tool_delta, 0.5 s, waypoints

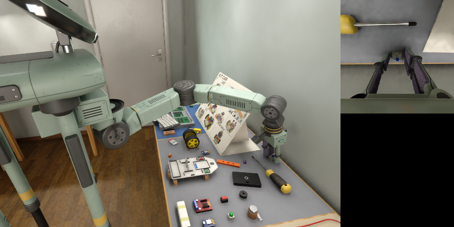R 403 533 641, 22 97 13, -22 -8 97, 38. Base. Camera 555, -2 44 90, 100 5 0

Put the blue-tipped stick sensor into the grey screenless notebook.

R500501501500500500475 B500500500
